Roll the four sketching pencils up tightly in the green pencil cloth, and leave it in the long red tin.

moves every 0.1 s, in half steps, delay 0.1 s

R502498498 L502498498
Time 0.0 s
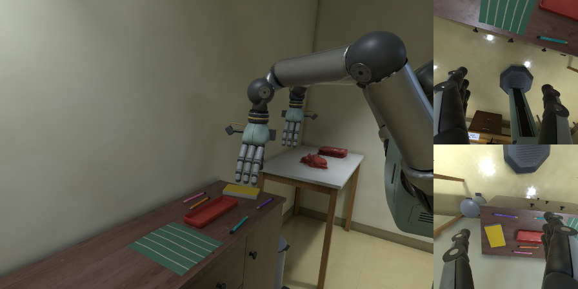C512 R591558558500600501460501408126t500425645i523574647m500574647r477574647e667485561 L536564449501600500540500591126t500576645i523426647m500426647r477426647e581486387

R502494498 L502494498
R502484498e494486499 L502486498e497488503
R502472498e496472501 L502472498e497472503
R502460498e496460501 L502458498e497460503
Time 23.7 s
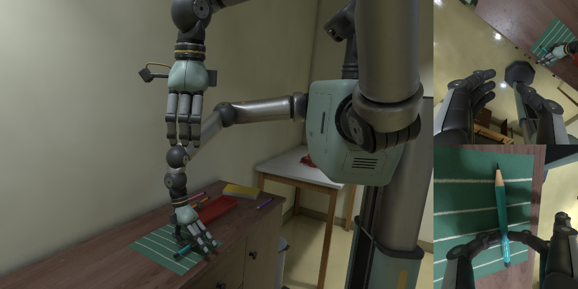C512 R488637464525595483578469446006t500486629i523589640m500510630r477589640e515531522 L492529388501600500507500600036t500528645i523474647m500474647r477474647e556452349

R502510500
R504510501
R504510501
R502498500
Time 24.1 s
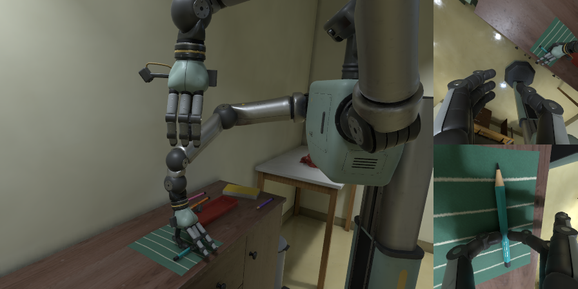C512 R488639464525595483579469446006t500486629i523589640m500510630r477589640e515532522 L492529388501600500507500600036t500528645i523474647m500474647r477474647e556452349

hold
hold
R503498503
hold
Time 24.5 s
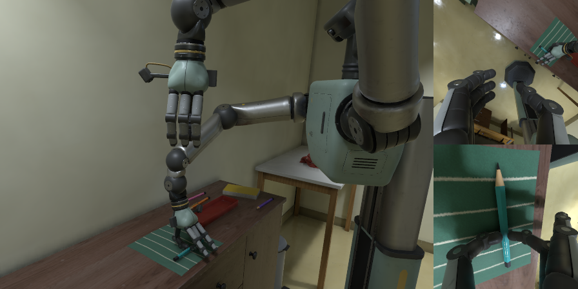C512 R488639464525595483578469446006t500486629i523589640m500510630r477589640e515532522 L492529388501600500507500600036t500528645i523474647m500474647r477474647e556452349

hold
Rm500492496
R502496502t500502498i500504497m500495497r500504497
R502494502t500498499i500506495m500502499r500506495
R502494502t500496500i500512491m500506500r500512491
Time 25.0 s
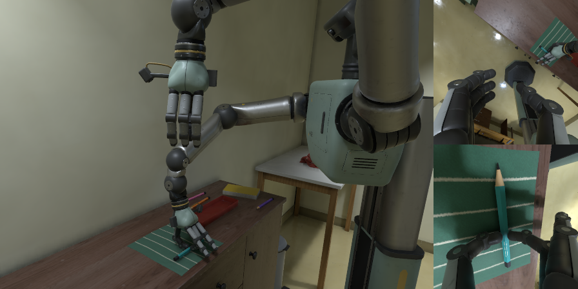C512 R488639465525595483578469446007t500486629i523590639m500510630r477590639e515531522 L492529388501600500507500600036t500528645i523474647m500474647r477474647e556452349

Rt500496500i500511491m500507500r500511491
R504496501
Ri500503497r500503497
Ri500504496r500504496
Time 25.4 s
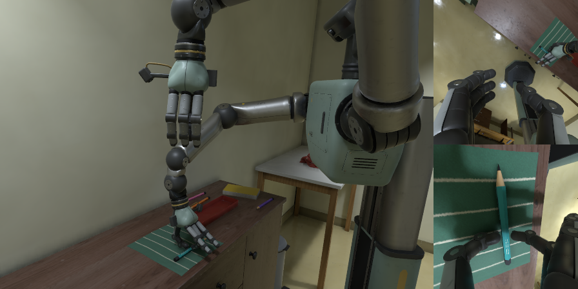C512 R488638465525595483578469446017t500482628i523599632m500517630r477599632e515531522 L492529388501600500507500600036t500528645i523474647m500474647r477474647e556452349

Ri500504496r500504496
hold
R502500502
R501498504
R503498503
hold
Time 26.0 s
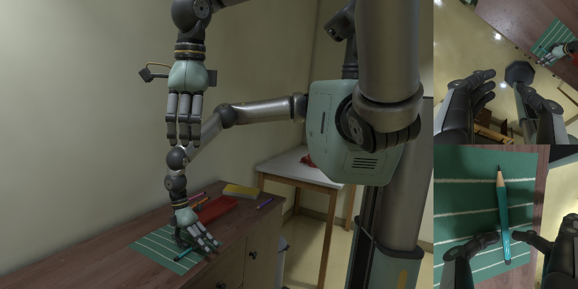C512 R488638465525595483578469446018t500481628i523599632m500517630r477599632e515531522 L492529388501600500507500600036t500528645i523474647m500474647r477474647e556452349

hold
hold
R501460504t500497500m500503500
R500424508
R502422529
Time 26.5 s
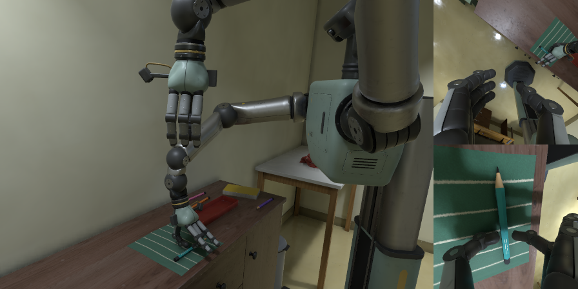C512 R488633465525595482579469446020t500480628i523599632m500518630r477599632e515526525 L492529388501600500507500600036t500528645i523474647m500474647r477474647e556452349

R506442555502498502500
R506468590503498505500
R505488614505496505500
R506498627505496505500e527478578
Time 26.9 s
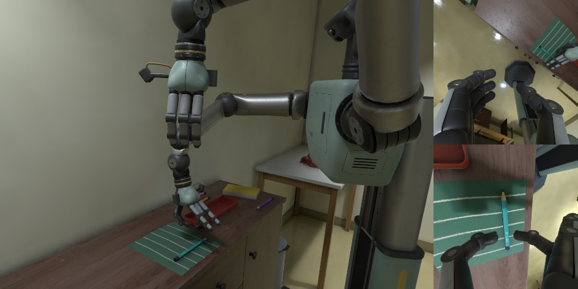C512 R489623476523596484580472446024t500479628i523599632m500520630r477599632e517521537 L492529388501600500507500600036t500528645i523474647m500474647r477474647e556452349

R507498631505496507500e533474581
R508498627505496507500
R508498627505498507500
R505498628505498507500
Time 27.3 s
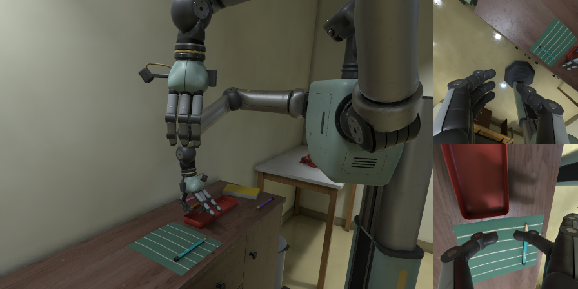C512 R490623507518598488583479448024t500479628i523599632m500520630r477599632e527515559 L492529388501600500507500600036t500528645i523474647m500474647r477474647e556452349

R507500629505496505500
R505498628505496507500
R506498627505498507500
R508500627506498508500
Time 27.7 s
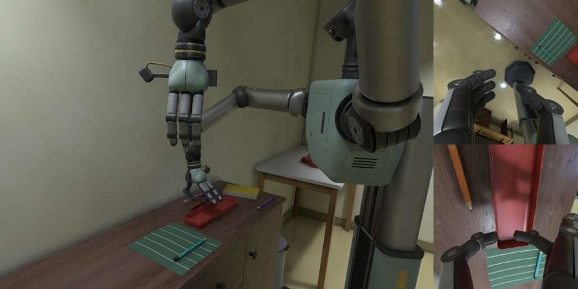C512 R491623535513599491585484449024t500479628i523599632m500520630r477599632e539513573 L492529388501600500507500600036t500528645i523474647m500474647r477474647e556452349

R507500621506496508500
R507510602505496505500
R506524579503498503500
R502542544
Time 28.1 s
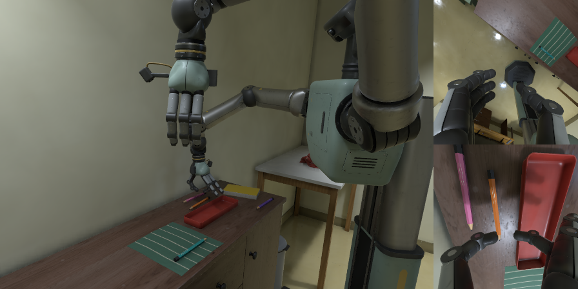C512 R492624558509599494587489451024t500479628i523599632m500520630r477599632e546513580 L492529388501600500507500600036t500528645i523474647m500474647r477474647e556452349

R501552515502500502500
R502534500
R502510498
hold
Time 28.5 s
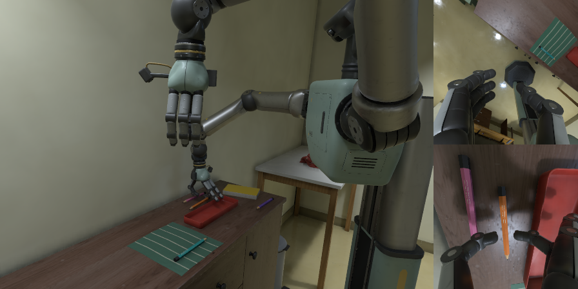C512 R492633564508600495587491451024t500479628i523599632m500520630r477599632e545518579 L491529388501600500507500600036t500528645i523474647m500474647r477474647e556452349

hold
hold
hold
R501498496
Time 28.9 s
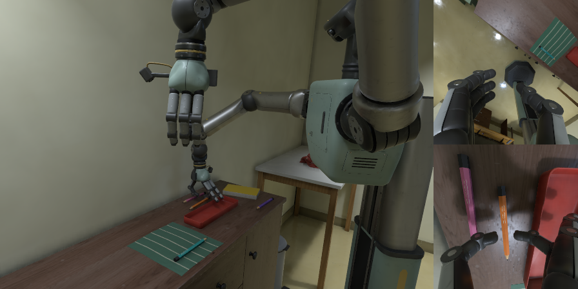C512 R492633564508600496587491451024t500479628i523599632m500520630r477599632e546518580 L492529388501600500507500600036t500528645i523474647m500474647r477474647e556452349

hold
hold
hold
R494498480497502495500e483516486
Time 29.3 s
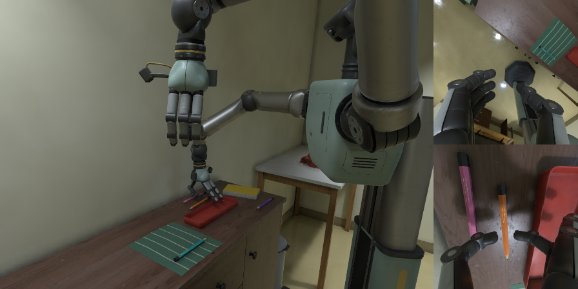C512 R492633564508600496587491451024t500479628i523599632m500520630r477599632e545518579 L492529388501600500507500600036t500528645i523474647m500474647r477474647e556452349

R485502466494502488500e468528468
R488512471496500491500
R495518485497500495500
R503514495
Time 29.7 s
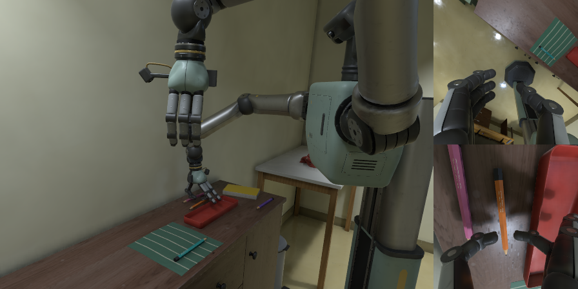C512 R490635558513599493586485451024t500479628i523599632m500520630r477599632e541522576 L491529388501600500507500600036t500528645i523474647m500474647r477474647e557453349

hold
hold
hold
R500500498
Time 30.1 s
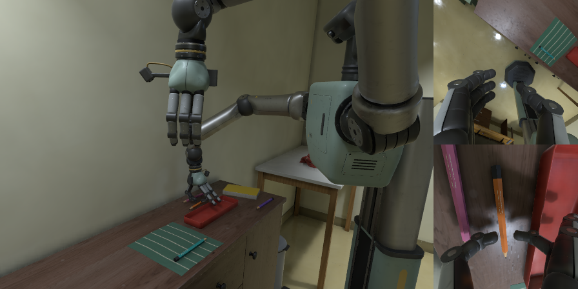C512 R490636558514599492586484451024t500479628i523599632m500520630r477599632e540523575 L492528388501600500507500600036t500528645i523474647m500474647r477474647e557453349

R500504498
R500508498
R502508500
R504510501
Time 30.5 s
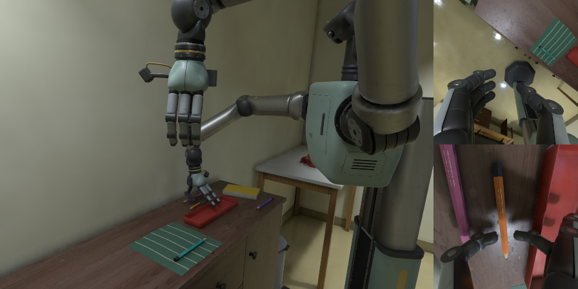C512 R490638558514599492586484451024t500479628i523599632m500520630r477599632e540524574 L492529388501600500507500600036t500528645i523474647m500474647r477474647e557453349

R502510498
R502510498
R502508498
R502510500
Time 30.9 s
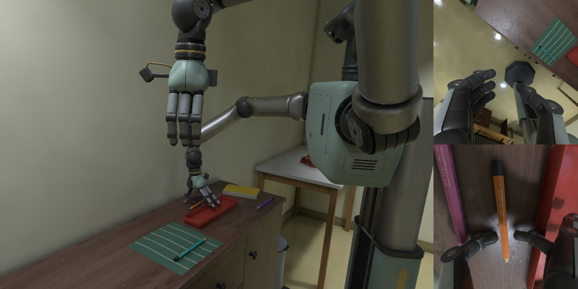C512 R490640558514599492586484451023t500479628i523599632m500520630r477599632e539526573 L492529388501600500507500600036t500528645i523474647m500474647r477474647e557453349

R502498498t500499501
hold
Rt500499502
R502498500
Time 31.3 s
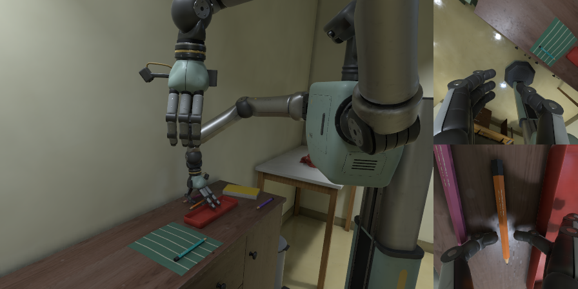C512 R490640558514599492586484451024t500479628i523599632m500520630r477599632e539526574 L492529388501600500507500600036t500528645i523474647m500474647r477474647e557453349

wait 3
R502502500t500501500i500503497m500499500r500503497
Rt500505500m500495500
hold
Rm500495500
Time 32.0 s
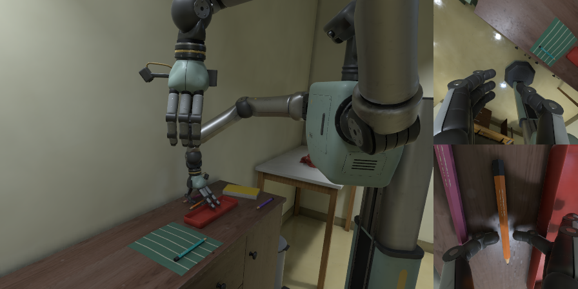C512 R490640558514599492586484451017t500482628i523598633m500517630r477598633e539526573 L492529388501600500507500600036t500528645i523474647m500474647r477474647e557453349

Rt500503500i500504496m500495500r500504496
Rm500495500
Rt500503500m500495500
Rt500500501m500498500
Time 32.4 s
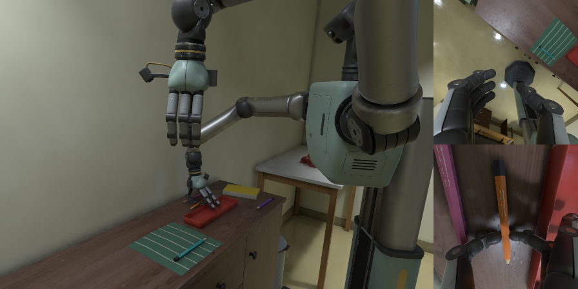C512 R490640558514599492586484451009t500485628i523598633m500512631r477598633e539526573 L492529388501600500507500600036t500528645i523474647m500474647r477474647e557453349

Rt500500499i500504497m500498499r500504497
Rt500501499i500501499m500496497r500501499
Ri500499501r500499501
R502498498t500503499i500496503m500495498r500496503
Ri500495504r500495504
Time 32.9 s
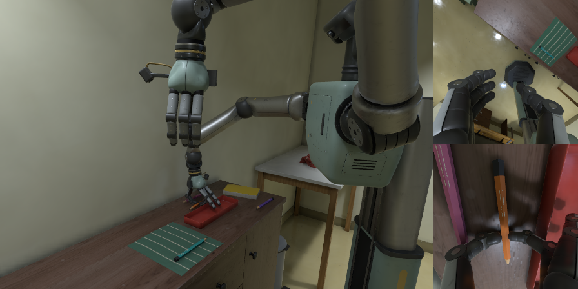C512 R490641558514599492586484451008t500485628i523599633m500511630r477599633e539526573 L492529388501600500507500600036t500528645i523474647m500474647r477474647e557453349

hold
Ri500496503r500496503
R502496498
R502484498
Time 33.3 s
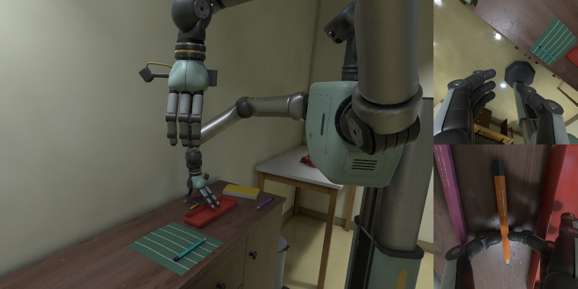C512 R490640558514599492586484451008t500485628i523594637m500510630r477594637e539526574 L492529388501600500507500600036t500528645i523474647m500474647r477474647e557453349

R502468498
R500440498t500504499i500498501m500495498r500498501
R500422490i500497502m500494497r500497502
R498430463t500505498i500495503m500493497r500495503
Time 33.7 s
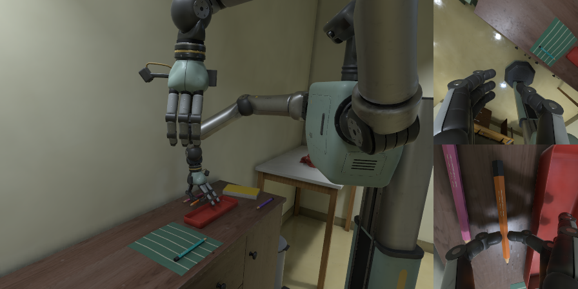C512 R490634558514599492586484451007t500485628i523592638m500510630r477592638e541522575 L492529388501600500507500600036t500528645i523474647m500474647r477474647e557453349

R497454432499502496500i500494504r500494504
R492478400i500494503r500494503
R491494379497502495500i500495503r500495503e454506450
R493500371497504493500e446508438
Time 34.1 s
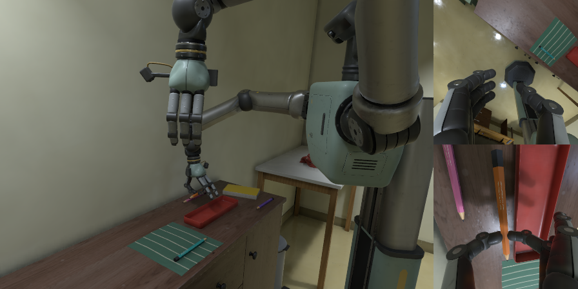C512 R489623545515599491585483450006t500486629i523586642m500510631r477586642e539518573 L492528388501600500507500600036t500528645i523474647m500474647r477474647e557453349

R493498371497504493500i500496502r500496502e446510432
R493498371495502495500i500498501m500493496r500498501e448516431
R494498373495502495500e455516426
R493500371495504495500i500498500r500498500e455514418
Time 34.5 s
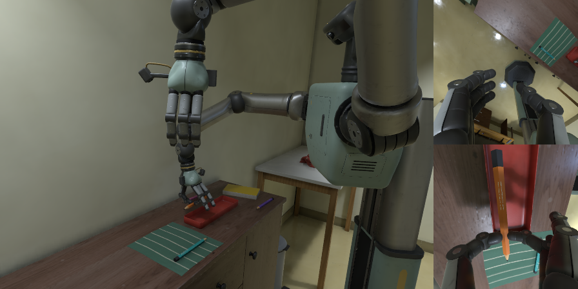C512 R486623517519598489583478449006t500486629i523581644m500510631r477581644e528520560 L492529388501600500507500600036t500528645i523474647m500474647r477474647e557453349

R492500375497504495500e460520415
R491498371497504497500e461518409
R492500373495504497500i500498501r500498501
R494502382495502497500
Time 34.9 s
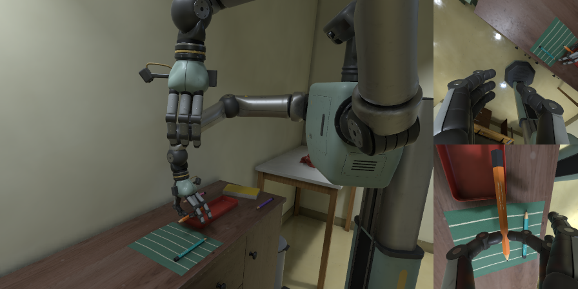C512 R483623485523596485580473447006t500486629i523579644m500510631r477579644e517524537 L492529388501600500507500600036t500528645i523474647m500474647r477474647e557453349

R498510395497502495500
R496526427
R498544463
R501552486
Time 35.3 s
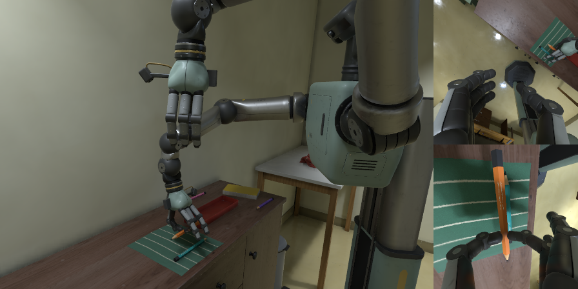C512 R482626466525595484579470446006t500486629i523577645m500510631r477577645e515528523 L492529388501600500507500600036t500528645i523474647m500474647r477474647e557453349

R502548500
R503538505
R504526501
R504512501
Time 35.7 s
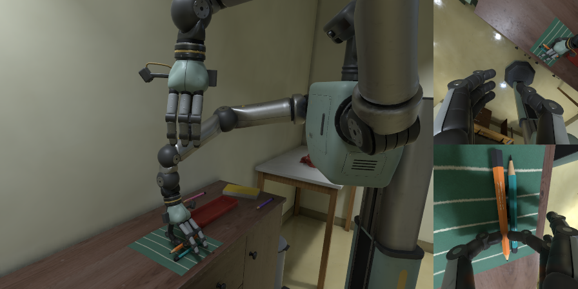C512 R482637465525595483579470446006t500486629i523577645m500510631r477577645e515534518 L492529388501600500507500600036t500528645i523474647m500474647r477474647e557453349

Rt500503498m500495497
Rt500501499m500498499
Rt500499500m500501500
hold
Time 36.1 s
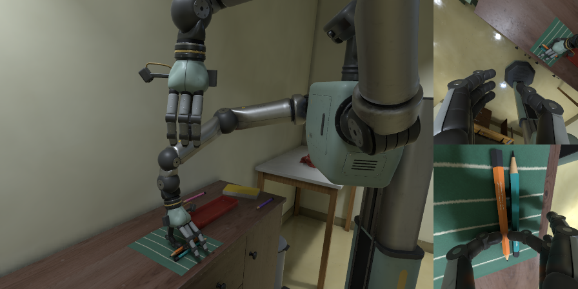C512 R482639464525595483579470446006t500486629i523577645m500510631r477577645e515535518 L492529388501600500507500600036t500528645i523474647m500474647r477474647e557453349

Rt500499500m500501500
Rt500498500m500501500
Rt500496500i500505498m500504500r500505498
Rt500496500i500513493m500506500r500513493
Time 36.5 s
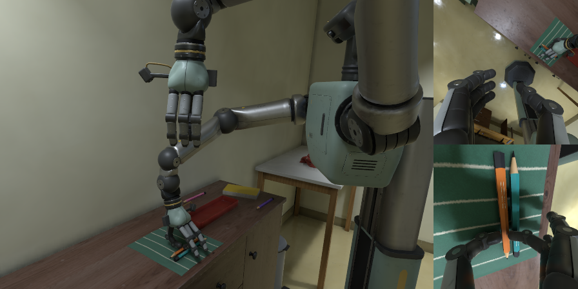C512 R482639465525595483579470446009t500484629i523577645m500511631r477577645e515535518 L492529388501600500507500600036t500528645i523474647m500474647r477474647e557453349

Rt500498500i500514492r500514492
Ri500513492r500513492
Ri500512492r500512492
Ri500510492r500510492
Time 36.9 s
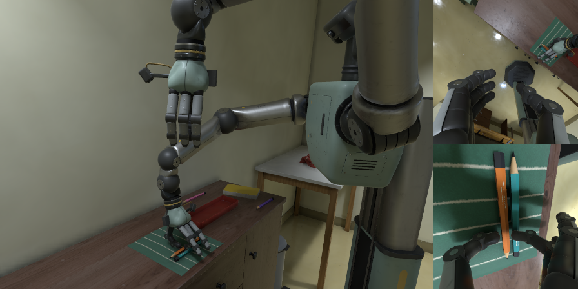C512 R482639465525595483579470446017t500481629i523591638m500517631r477591638e515535518 L492529388501600500507500600036t500528645i523474647m500474647r477474647e557453349

Ri500507494r500507494
hold
Ri500503498r500503498
hold
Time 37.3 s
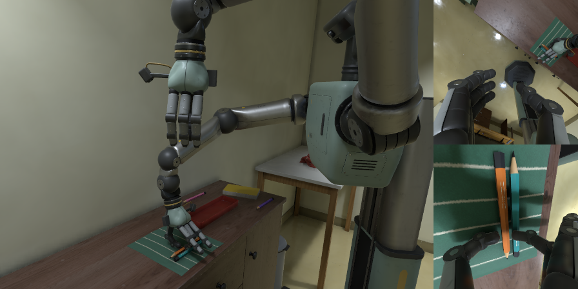C512 R482639465525595483579470446018t500481629i523599632m500517631r477599632e515535518 L492529388501600500507500600036t500528645i523474647m500474647r477474647e557453349

Ri500503497r500503497
R503500503
hold
hold
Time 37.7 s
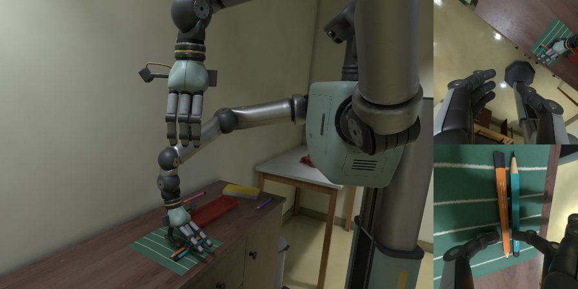C512 R482639465525595483579470446018t500481629i523602630m500517631r477602630e515535518 L492529388501600500507500600036t500528645i523474647m500474647r477474647e557453349

R503498503
hold
hold
R502460502
